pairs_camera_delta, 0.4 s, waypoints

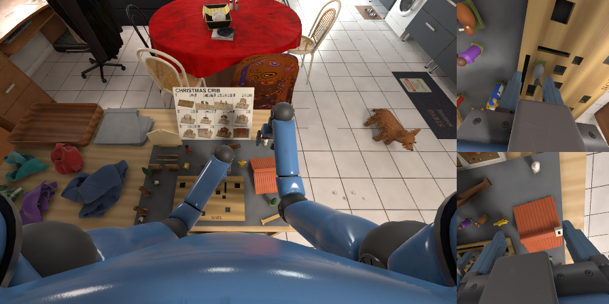R 186 -44 834, 0 41 91, 100 0 0, 94. L -51 122 880, -16 50 85, 4 87 -50, 37. Base. Head 0 60. Camera 910, 0 -50 -87

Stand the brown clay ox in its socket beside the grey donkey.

R: position x=+0 y=+0 z=+0 | L: position x=+60 y=-96 z=+68 rotation rx=+2.2 ry=-4.7 rz=-25.1 | base forward=+0 left=+0 turn_left=+0.0
